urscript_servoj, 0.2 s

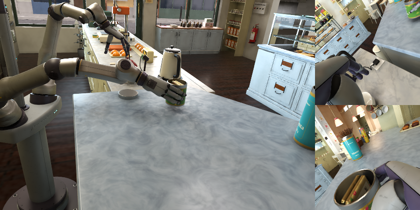R joints -11 59 47 -69 19 125, 873 -137 1081, 65 57 -49, 65 -76 -1, 81, tips 17 5 137, 27 102 139, 5 102 138, -16 100 134. L joints -27 7 99 -46 57 50, 491 220 1149, 0 1 -100, -99 -17 0, 106, tips 17 12 136, 28 -115 137, 6 -116 138, -18 -116 134. Camera 903 -1116 1473, -10 90 -43, 99 14 6
servoj([-0.1918, 1.0298, 0.8258, -1.2033, 0.3360, 2.1894]) # right
rq_move(60) # right
set_thumb([0.017, 0.005, 0.137]) # right
set_index([0.027, 0.102, 0.139]) # right
set_middle([0.005, 0.102, 0.138]) # right
set_ring([-0.016, 0.100, 0.134]) # right
servoj([-0.4704, 0.1194, 1.7340, -0.7979, 0.9953, 0.8698]) # left
rq_move(0) # left
set_thumb([0.017, 0.012, 0.136]) # left
set_index([0.028, -0.115, 0.137]) # left
set_middle([0.006, -0.116, 0.138]) # left
set_ring([-0.018, -0.116, 0.134]) # left

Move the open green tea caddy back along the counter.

servoj([-0.1653, 1.0383, 0.9000, -1.5367, 0.3330, 2.5517]) # right
rq_move(95) # right
set_thumb([0.018, 0.038, 0.134]) # right
set_index([0.027, 0.090, 0.140]) # right
set_middle([0.005, 0.092, 0.137]) # right
set_ring([-0.016, 0.096, 0.134]) # right
servoj([-0.4705, 0.1191, 1.7336, -0.7968, 0.9956, 0.8693]) # left
set_thumb([0.017, 0.011, 0.136]) # left
set_index([0.028, -0.114, 0.137]) # left
set_middle([0.005, -0.116, 0.138]) # left
